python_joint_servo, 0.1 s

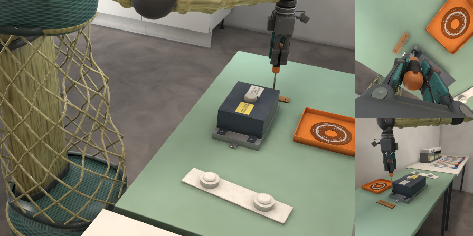R joints 85 14 86 77 -93 -83 -139, 830 93 1021, 0 1 -100, 37 -93 0, 30. Torso joints 805. Camera 1088 -1362 1701, -32 78 -54, 92 40 3
arm.servo_j([1.487, 0.253, 1.496, 1.348, -1.631, -1.453, -2.423])
arm.gripper.move(0.030)
torso.move(0.805)

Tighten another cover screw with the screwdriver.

arm.servo_j([1.487, 0.253, 1.495, 1.348, -1.631, -1.452, -2.423])
arm.gripper.move(0.021)
